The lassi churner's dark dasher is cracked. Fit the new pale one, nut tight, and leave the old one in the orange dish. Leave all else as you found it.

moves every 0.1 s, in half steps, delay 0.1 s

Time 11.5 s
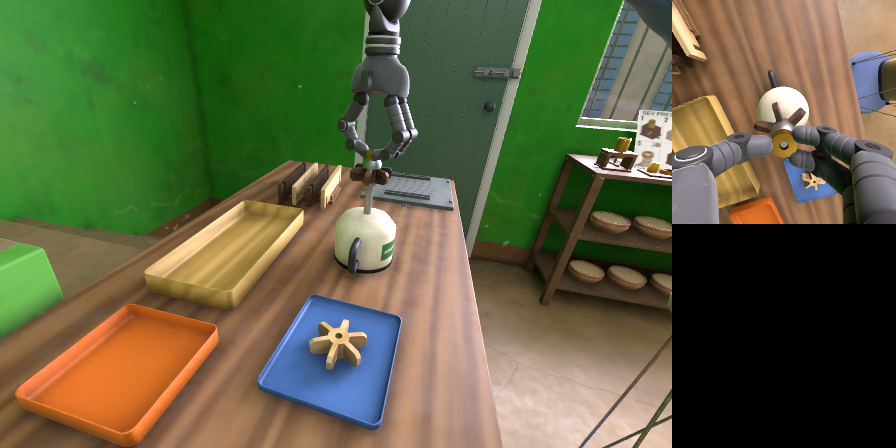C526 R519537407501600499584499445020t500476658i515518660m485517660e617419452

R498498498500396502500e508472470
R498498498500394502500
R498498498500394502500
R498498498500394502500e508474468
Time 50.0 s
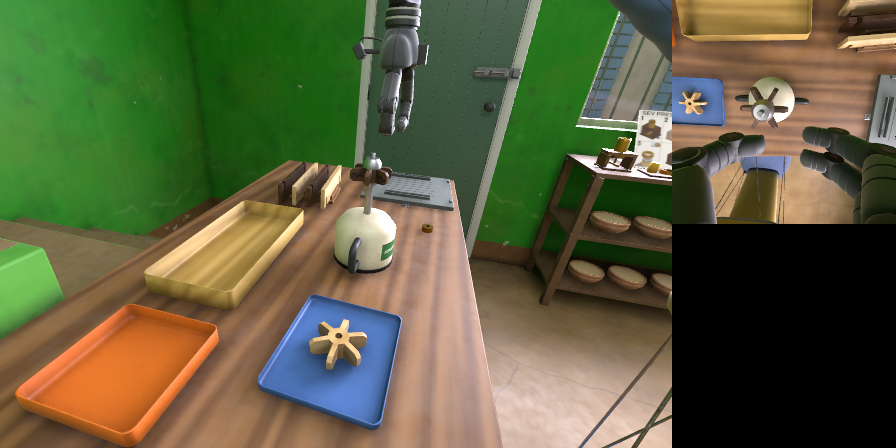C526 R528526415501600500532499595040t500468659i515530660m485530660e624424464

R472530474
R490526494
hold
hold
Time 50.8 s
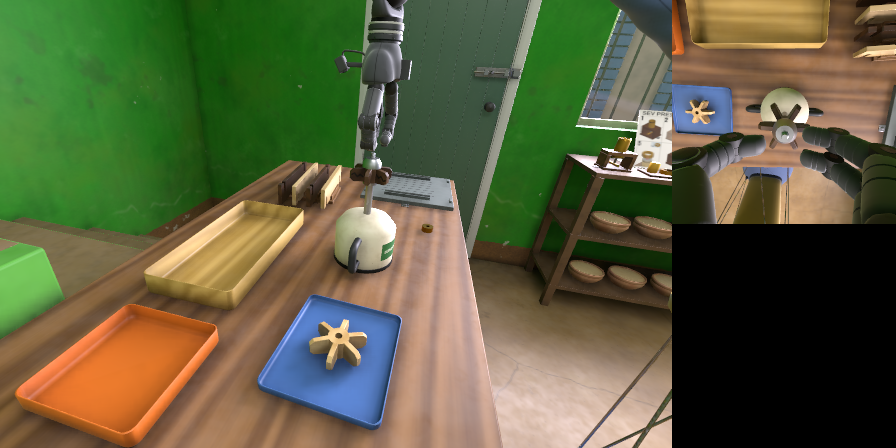C526 R519534407500600500531500595040t500468659i515530660m485530660e616424457

R500538498
R500522496500498500500
hold
R502496496500500500500
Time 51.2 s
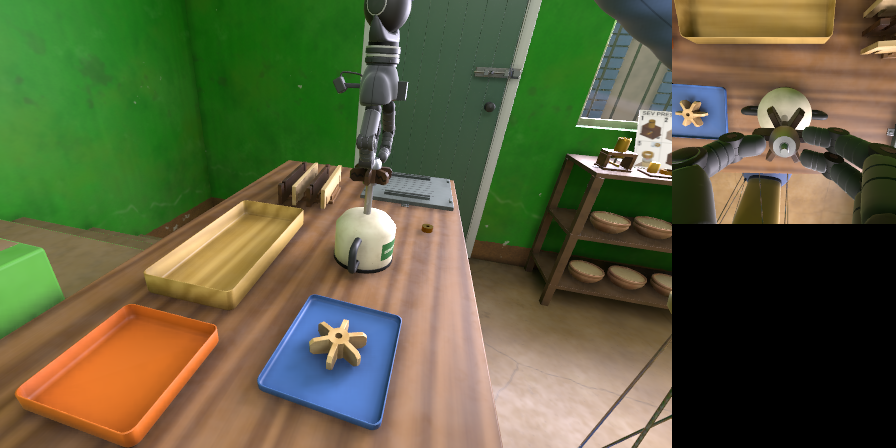C526 R519541407500600500530500595040t500468659i515530660m485530660e614428459

hold
R502498498
R502502498
R500506498
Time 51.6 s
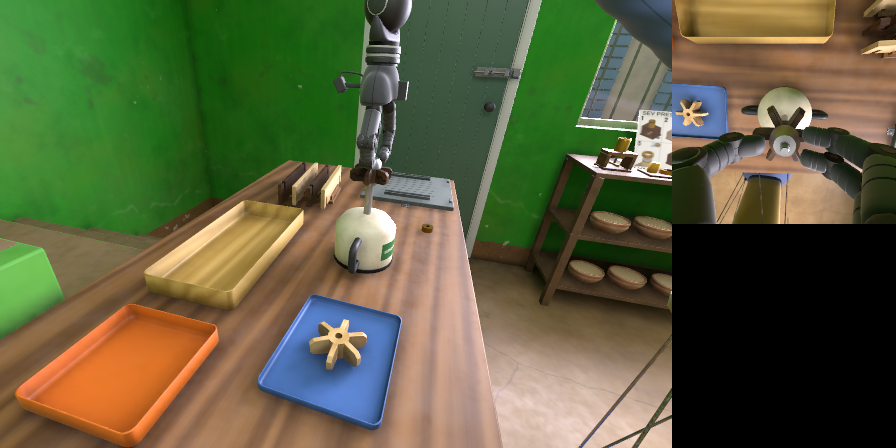C526 R519541407500600500531500595040t500468659i515530660m485530660e614428459

R500506498
R502506498
R502506498
R502498498
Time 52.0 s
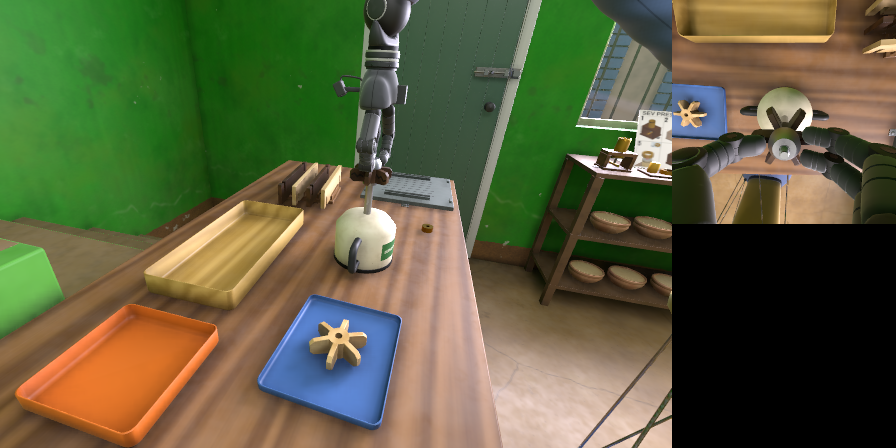C526 R519542407500600500531500595040t500468658i515530660m485530660e613429460

R502496498
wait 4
Rt500503501m500499500
Rt500507500i500495500m500495500
hold
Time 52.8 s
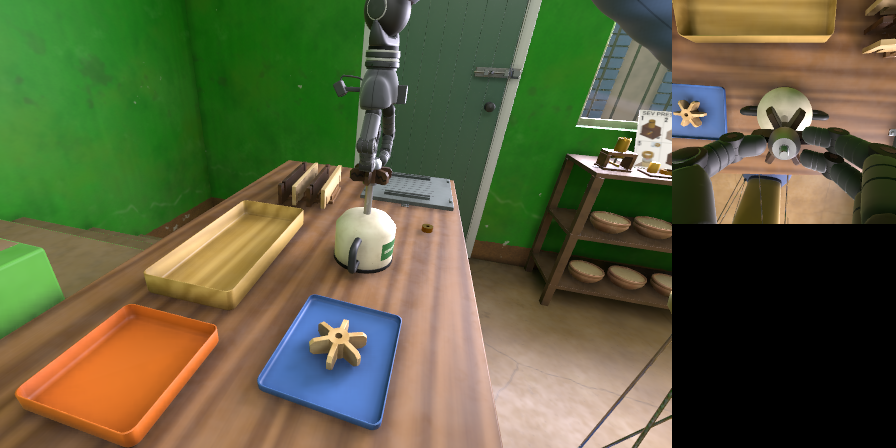C526 R519542408500600500531500595039t500469659i515530660m485530660e613429460

R500500498t500501500m500495500
Rt500498500i500496501m500495500
Ri500500501m500499500
Rt500501499i500499499m500499499
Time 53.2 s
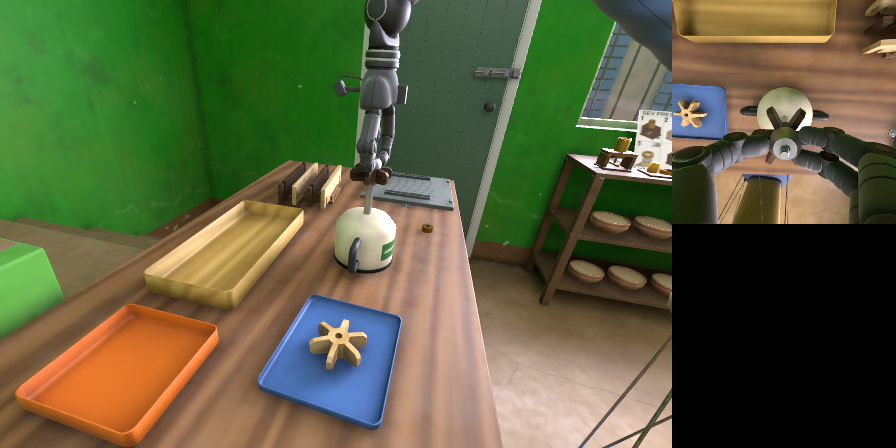C526 R519542407500600500531500595032t500472658i515526660m485525660e613429460

Rt500505498i500498498m500498498
Rt500507498i500496498m500496498
R502498496t500506498
Rt500506499i500495499m500495499
hold
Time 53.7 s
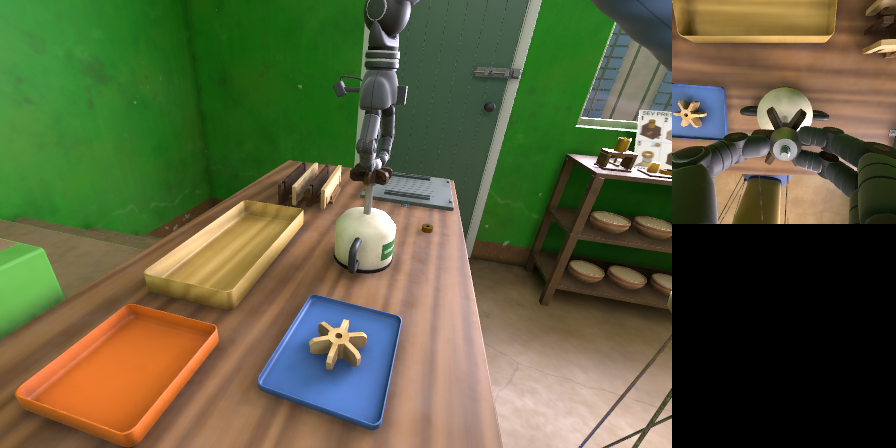C526 R519542407500600500531500595030t500473658i515525659m485524659e613429460

Ri500494498
Rt500506498m500494498
R502490498
R502478498
R500468498
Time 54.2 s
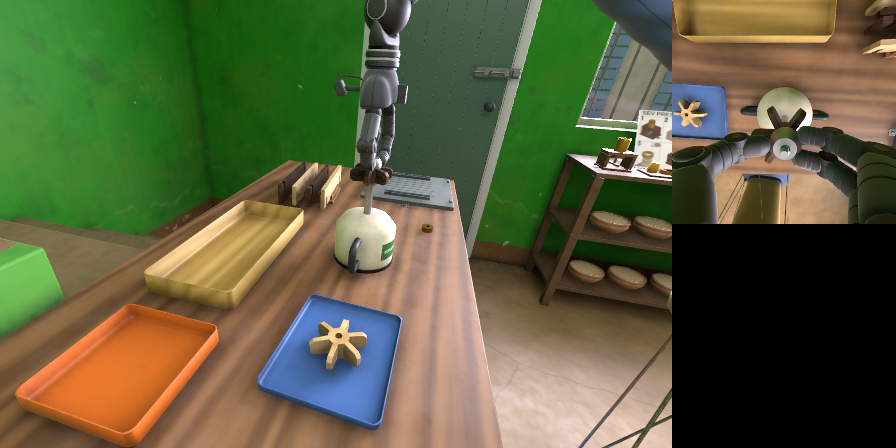C526 R519542408500600500531500595029t500473658i515524660m485524660e613429460

R500462498
R502460498
R502456498
R512448512500502500500
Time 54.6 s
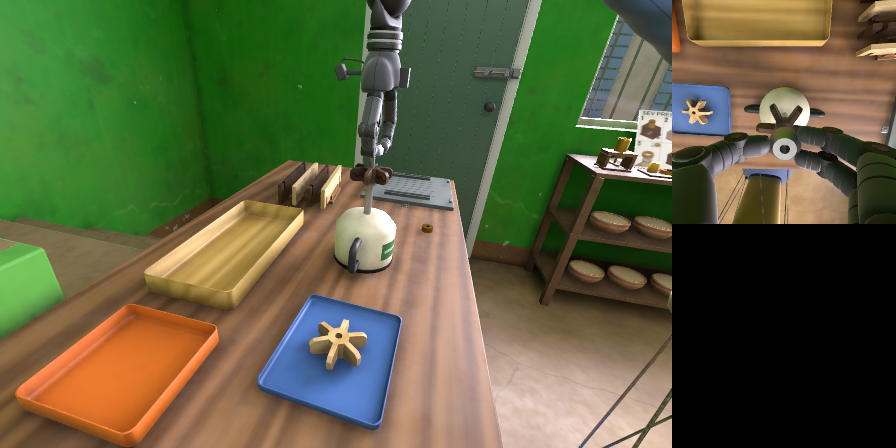C526 R519534408500600500531500595029t500473658i515524660m485524660e615426459

R528440534
R550452564500504500500e564482532
R569474590502506500500e578494552
R579494604502508500500e584508568
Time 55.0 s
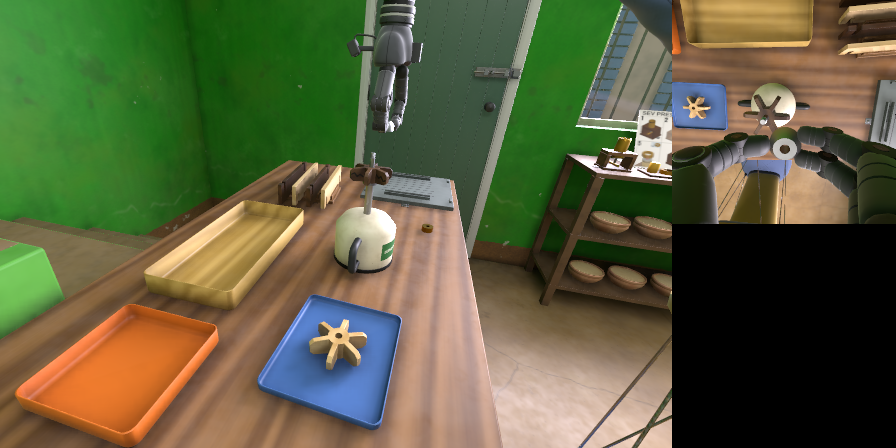C526 R527525417500600500533500594029t500473658i515524660m485524660e625421462

R581504606500508498500e584516570
R577520602500508498500e580524566
R573540596502508498500e572536566
R562568582502508498500e554548564
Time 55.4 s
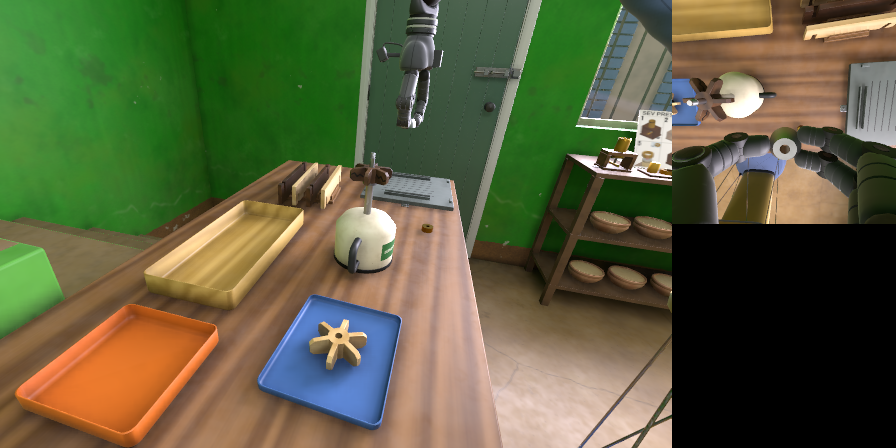C526 R543528440499600499538501592029t500473658i515524660m485524660e643424476

R550594566502510498500e534558562
R532614540502510500500e510564552
R518626520502508500500e488566544
R508630504502508500500e474566536
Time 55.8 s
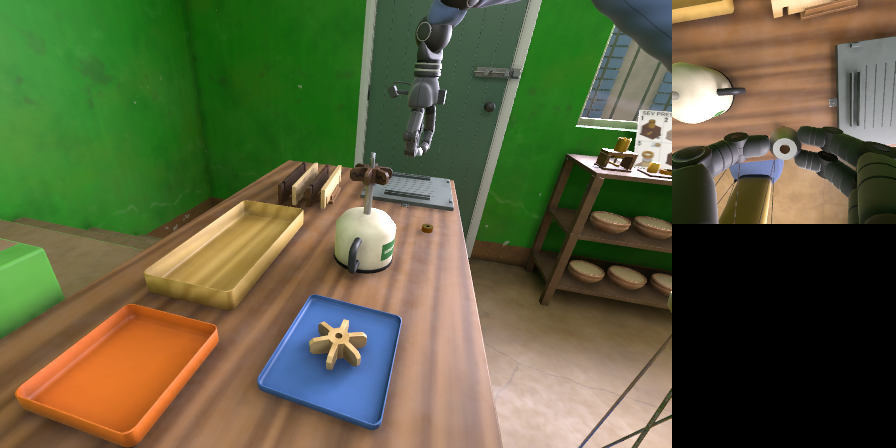C526 R551545452500600499544500590029t500473658i515524660m485524660e651435489

R504630498500508500500e466566530
R504628498500506500500e466568528
R502622498500506502500e466568524
R502610496e472578530
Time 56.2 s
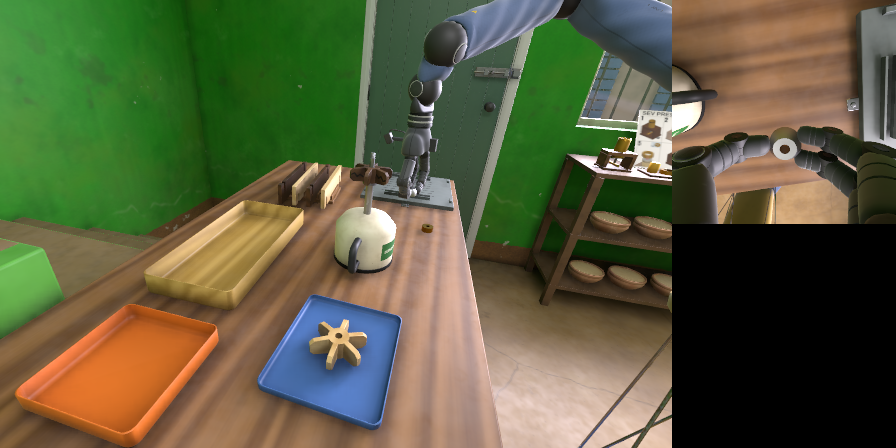C526 R552576453501600500549500587029t500473658i515524660m485524660e645448494

R502586496e482592538
R500558498e492592538
R500538498i500495498m500495498e496568526
R502520496t500503499i500498499m500498499
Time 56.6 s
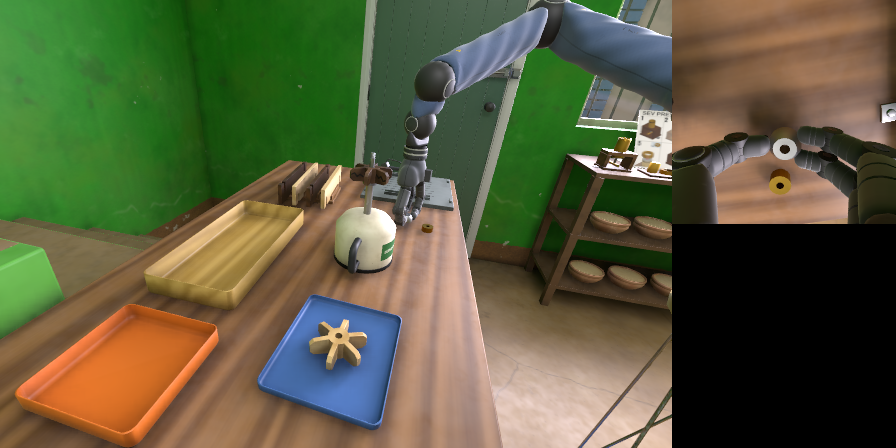C526 R552594453501600500550500587029t500473658i515524660m485524660e640465501

Rt500499500i500501500m500501500
Rt500498500i500502500m500502500
R500496498t500497500i500503500m500503500
Rt500496500i500504500m500504500
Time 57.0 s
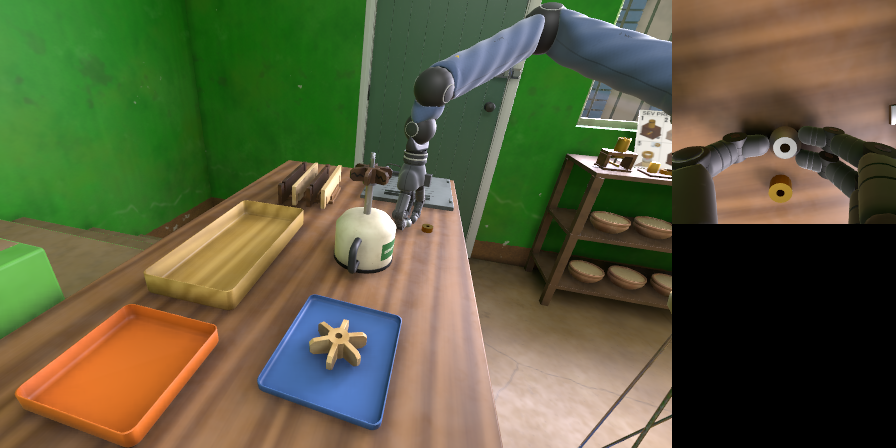C526 R552596453500600500550500587032t500471659i515526660m485525660e639468502

Rm500504500
Rt500498500i500503500m500504500
hold
R502486498
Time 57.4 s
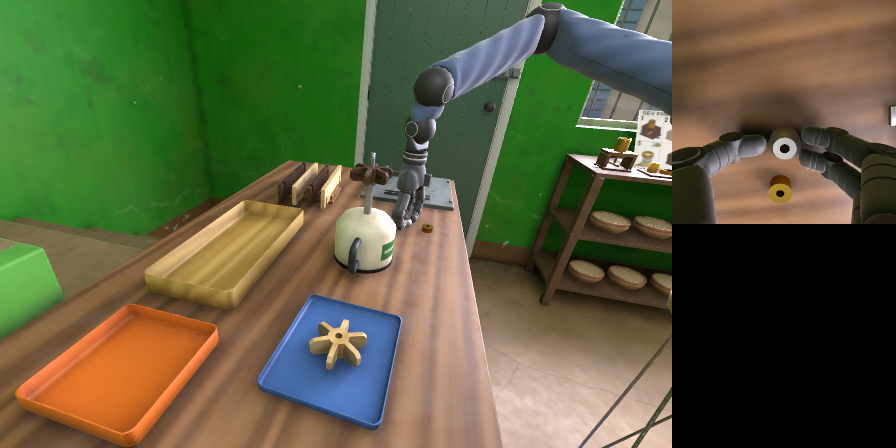C526 R552596453500600500550500587039t500468659i515529660m485530660e639468502

R502466498
R500438498
R500410498
R500388498500498500500e526448488
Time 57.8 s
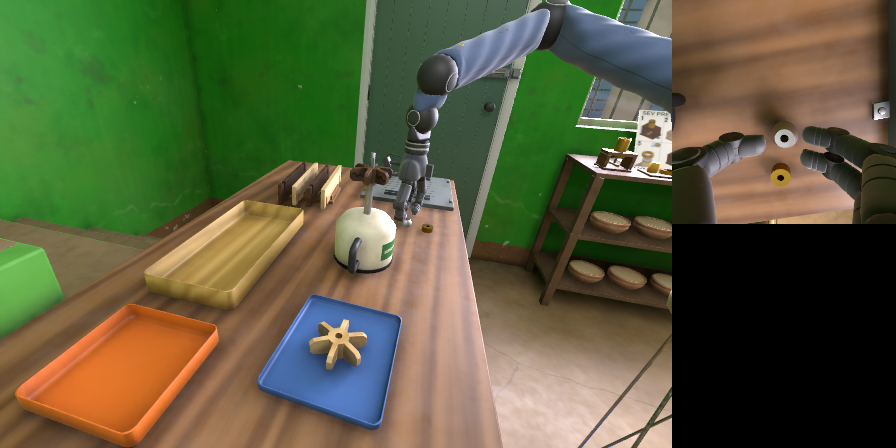C526 R552587453500600500550500587040t500468659i515530660m485531660e642466502

R500372498500494500500e528438482
R500364496502492498500e524438478
R498364494502492498500e522440476
R492366488500492498500e512438470
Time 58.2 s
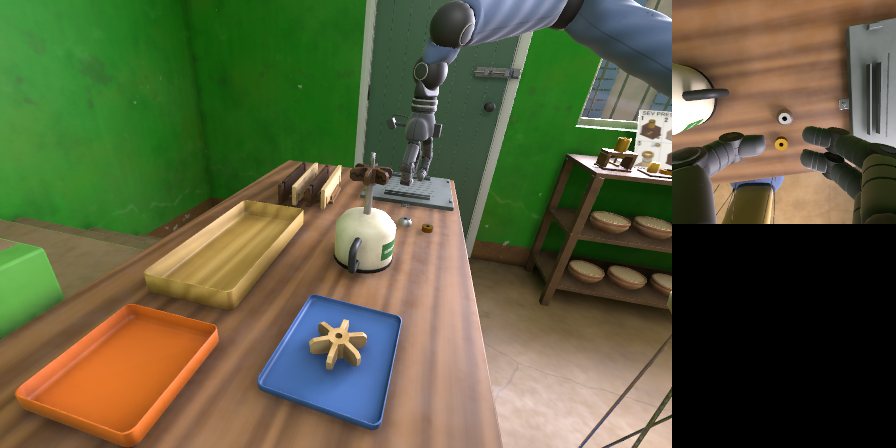C526 R552561453499600500546500589040t500468659i515530660m485531660e648453499

R482368474500490498500e498436462
R468380452500490498500e478416438
R454400430500490498500e458412422
R439426410502490498500e438432422
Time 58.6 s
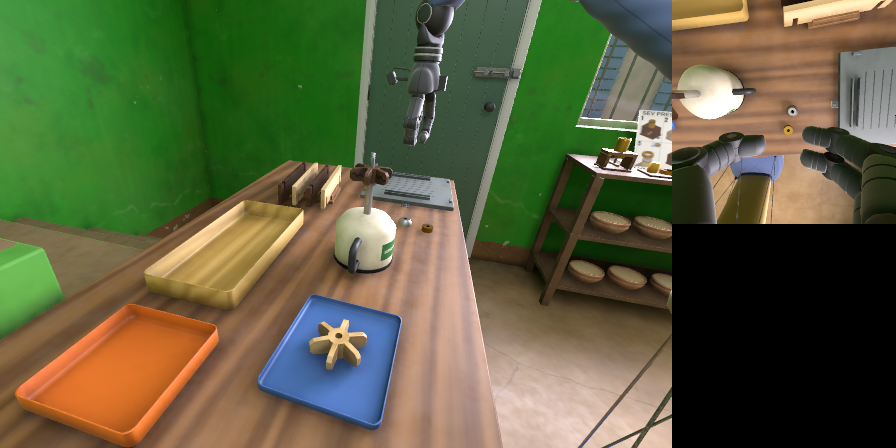C526 R548535446500600500540501592041t500468659i515530660m485531660e649438490

R429456396500490500500e420460430
R425478392500492500500
R425490390500492500500
R427496392e418480424
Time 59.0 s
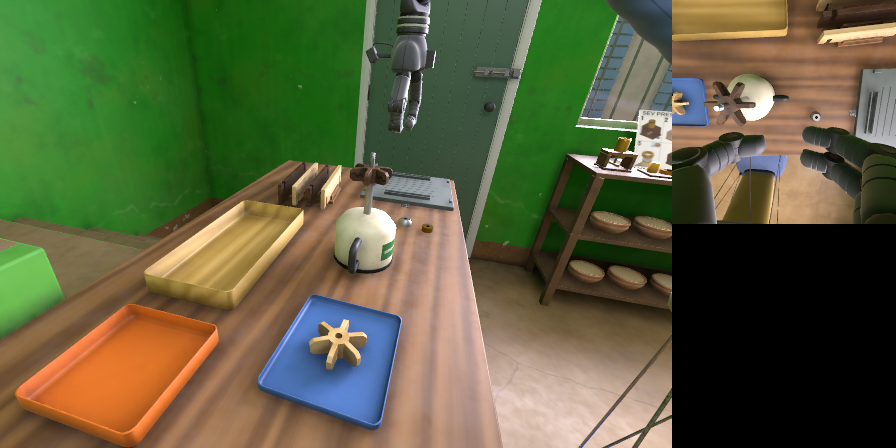C526 R533527425500600500534499594041t500468659i515530660m485531660e634427474

R435498400498494502500e434472418
R450496418e448482434
R464498442
R478498466
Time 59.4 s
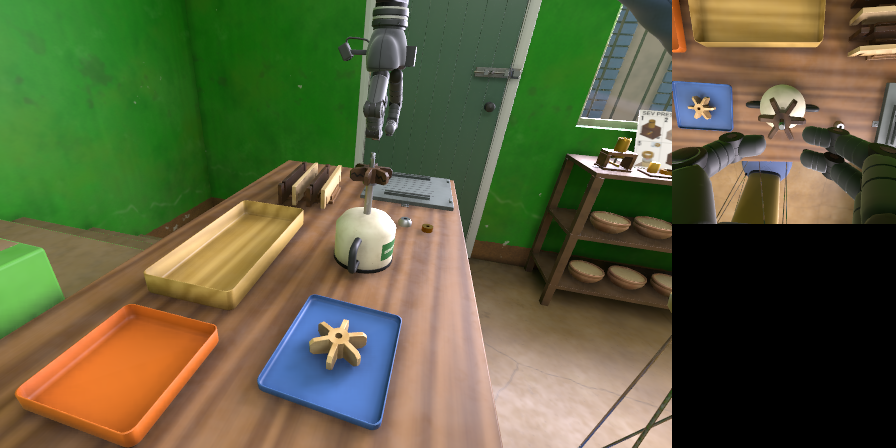C526 R520527407501600501531499595041t500468659i515530660m485531660e619422457

hold
hold
R502498498500500500500
hold
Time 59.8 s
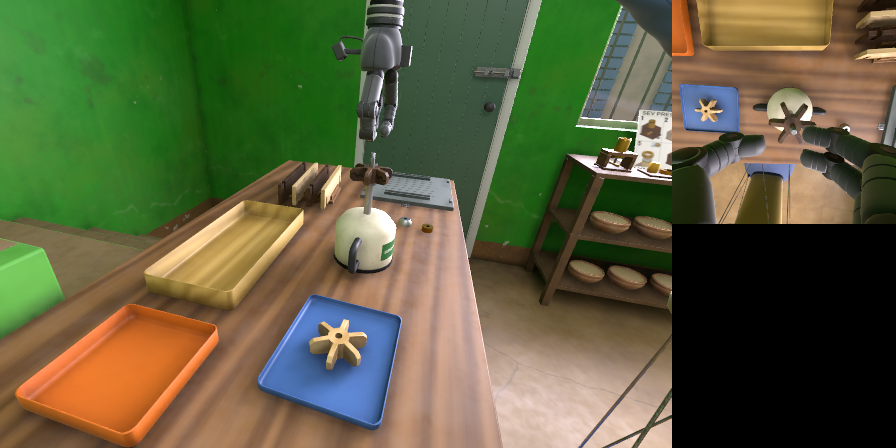C526 R518527404500600500531500595041t500468659i515530660m485531660e616422454

hold
Rt500498503i500503503m500502503
Rt500487512i500515512m500515512
Rt500464520i500537519m500537519
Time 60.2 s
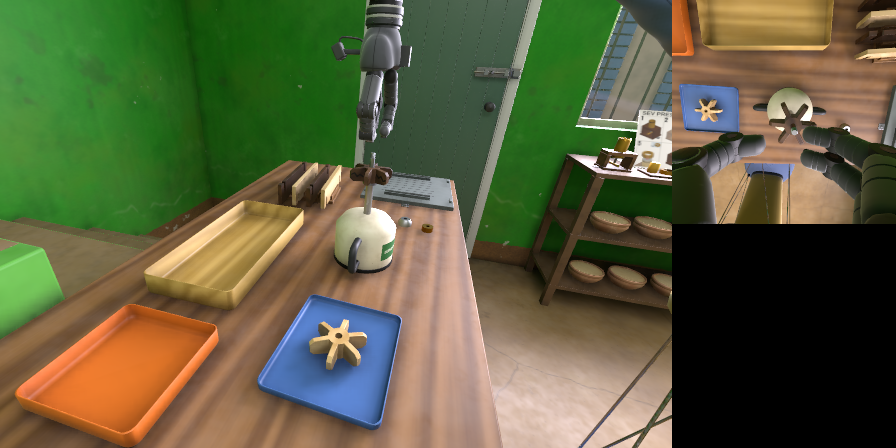C526 R518527404500600500531500595043t500466660i515532662m485532662e615422454

Rt500452516i500546516m500546516
Rt500455506i500540507m500540507
hold
Rt500487497i500514498m500513498
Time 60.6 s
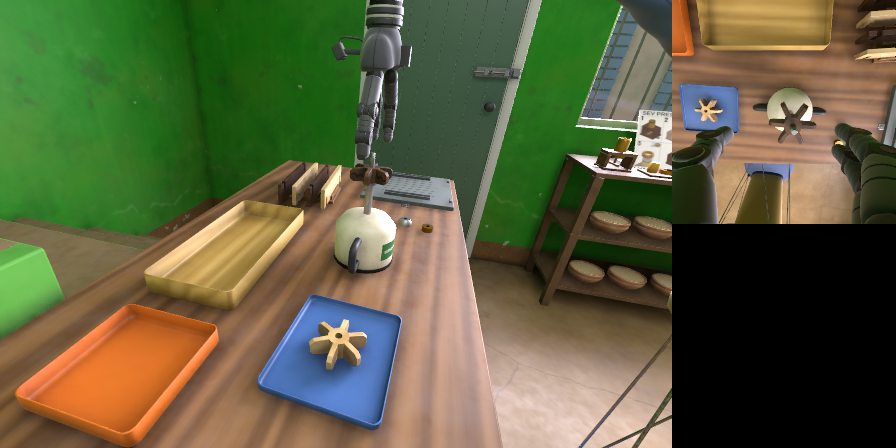C526 R518527404500600500531500595143t500416679i515581680m485581680e615422454

hold
hold
R502516496t500509500i500490500m500492500
R500534496500502500500t500513500i500488500m500488500
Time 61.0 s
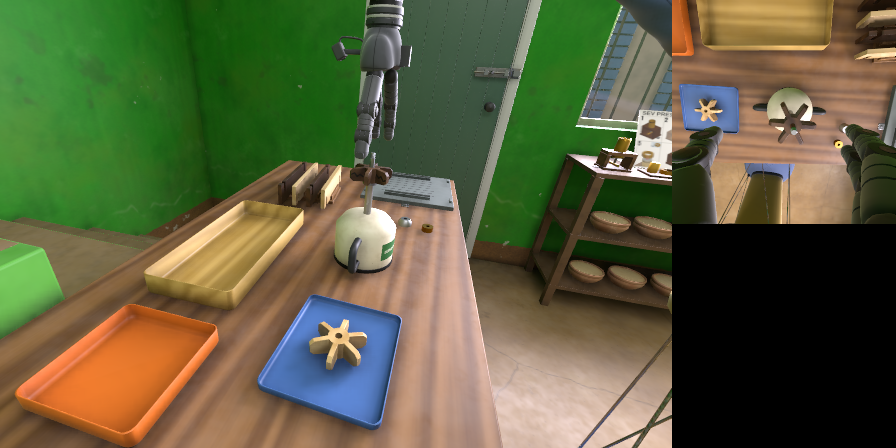C526 R518527404500600500531500595153t500408676i515591678m485589678e615422454

R500550496500504500500t500513500i500489500
R500550498t500509499i500490499m500490499
R502542498t500507500i500489500m500490500
R502532496t500506500i500489500m500489500
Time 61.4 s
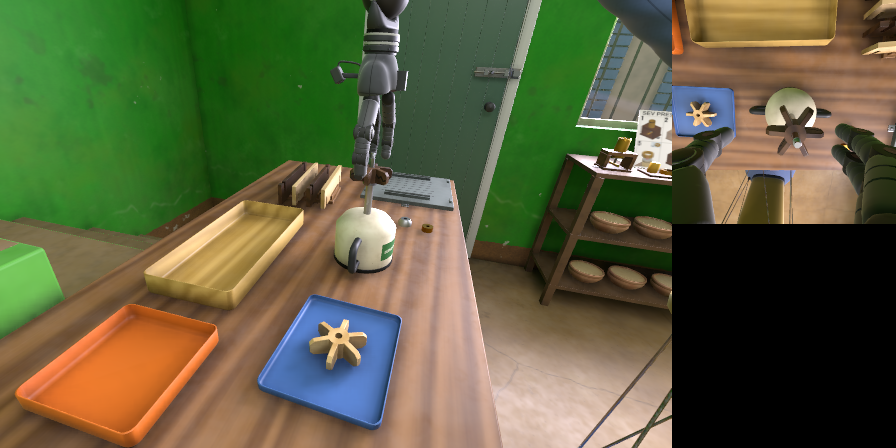C526 R518538404500600500533500595129t500424676i515574678m485574678e612427457

R502526496t500506500i500488500m500489500
R502524496t500499500i500495500m500496500
R502514498t500501500i500495500m500496500
Rt500502500i500495500m500496500
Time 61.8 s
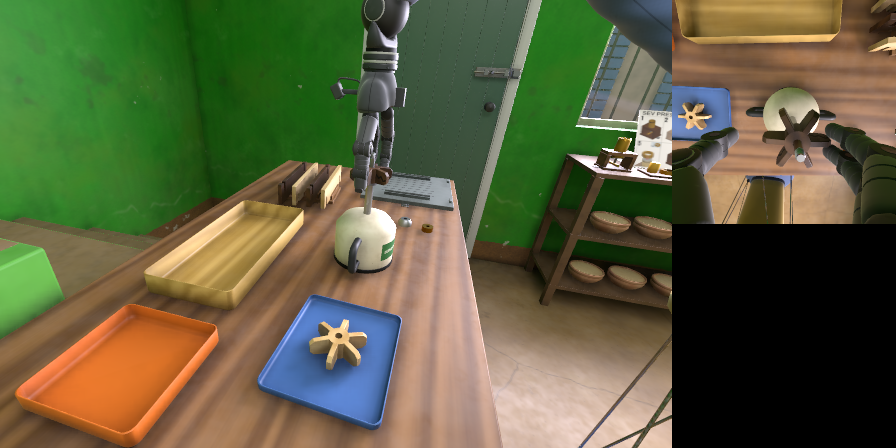C526 R518544404500600500533500595114t500428677i515563678m485564678e610430458

Rt500505500
Rt500506500i500495500m500496500
R500498496t500506500i500495500m500495500
Rt500505500i500495500
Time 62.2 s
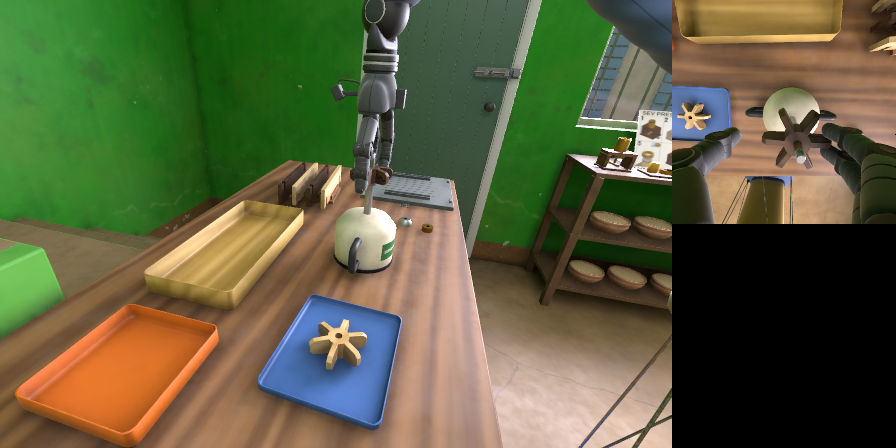C526 R518544404500600500533500595104t500433677i515558678m485560678e610431459

Rt500505500i500495500m500495500
Rt500505500i500495500m500495500
Rt500505500i500495500m500495500
Rt500505500i500495500m500495500
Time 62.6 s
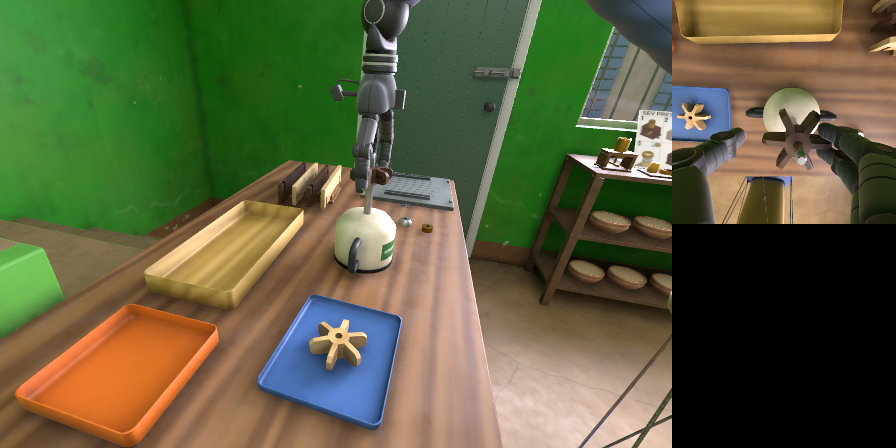C526 R518544404500600500533500595092t500439677i515552678m485554678e610431459

Rt500504500i500495500m500495500
Rt500504500i500495500m500495500
Rt500504500i500495500m500495500
Rt500505500i500495500m500495500
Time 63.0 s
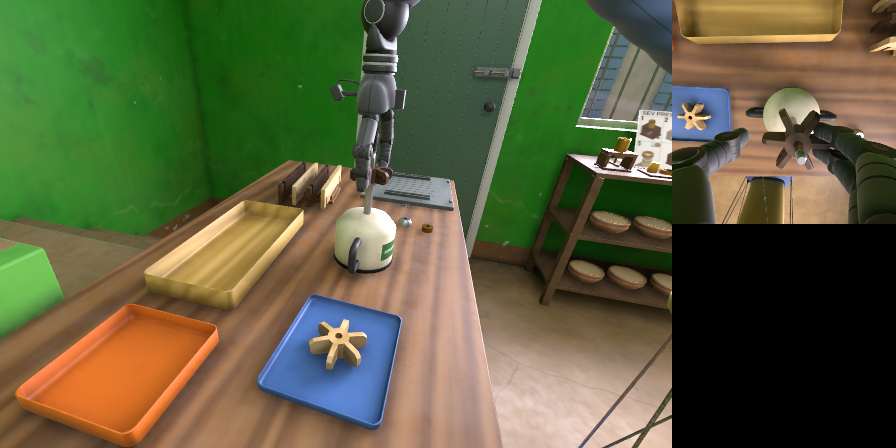C526 R518544404500600500533500595082t500444677i515547678m485549678e610431459

Rt500505500i500495500m500495500
Rt500505500i500495500m500495500
Rt500505500i500495500m500495500
Rt500505500i500495500m500495500
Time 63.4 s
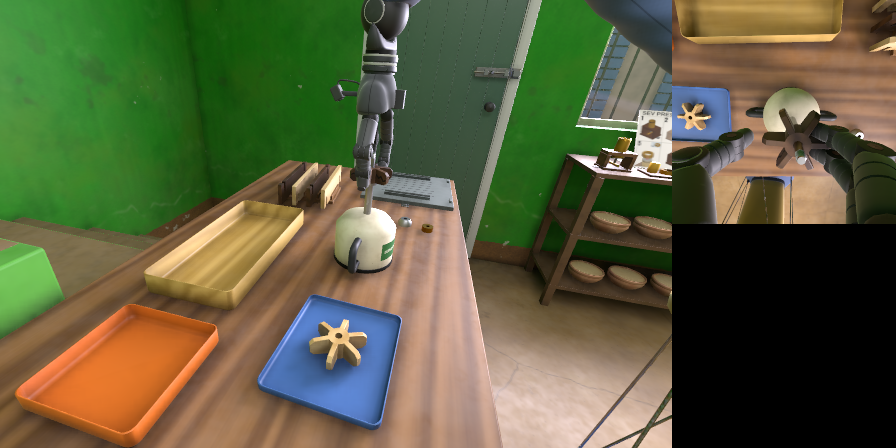C526 R518544404500600500533500595071t500449677i515542678m485544678e610431459

Rt500505500i500495500m500495500
Rt500505500i500499500m500495500
Rt500505500m500500499
Rt500505500i500501500m500501500
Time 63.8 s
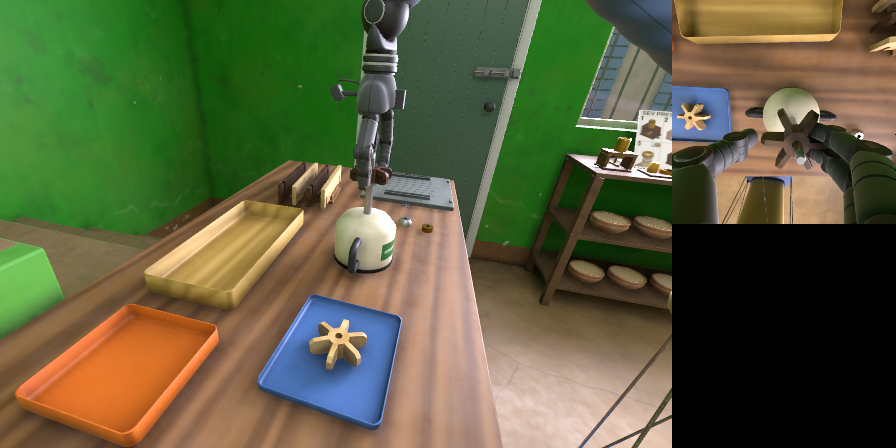C526 R518544404500600500533500595062t500455677i515539678m485540678e610431459

Rt500505500
Rt500505500
Rt500505500
Rt500505500
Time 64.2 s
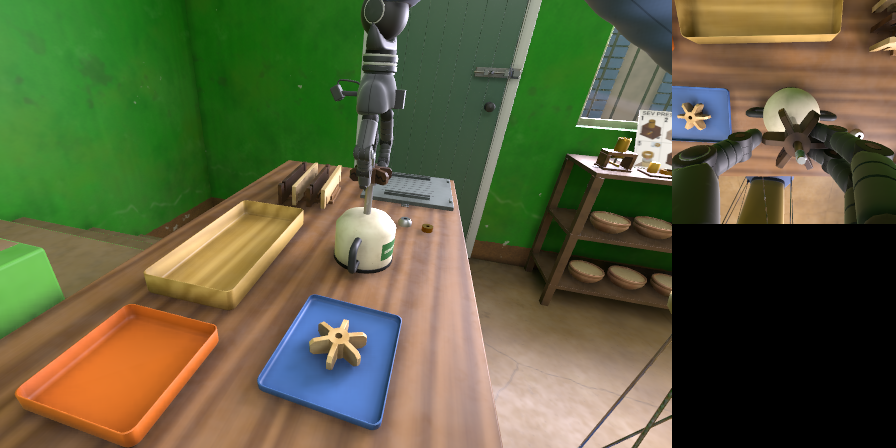C526 R518544404500600500533500595057t500461677i515540678m485541678e610431459

Rt500502499i500497499m500497499
Rt500506499i500493499m500494499
Rt500510497i500490498m500490498
Rt500512497i500490498
Rt500513497i500490498m500490498
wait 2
R502482498e502492494
